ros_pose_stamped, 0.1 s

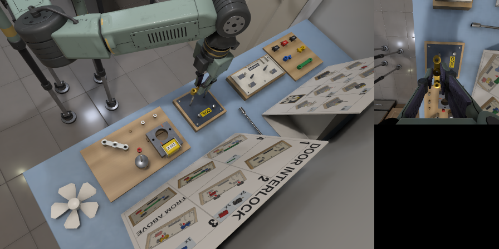R 689 374 112, 0 0 -100, 97 24 0, 15. Camera 979 96 642, -32 31 -90, 42 89 16
pose: {position: {x: 0.6890, y: 0.3736, z: 0.1121}, orientation: {x: 0.615, y: 0.788, z: -0.002, w: 0.001}}
gripper: {position: 0.0151}

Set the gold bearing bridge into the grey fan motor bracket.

pose: {position: {x: 0.6939, y: 0.3749, z: 0.1071}, orientation: {x: 0.629, y: 0.778, z: -0.002, w: 0.001}}
gripper: {position: 0.0003}
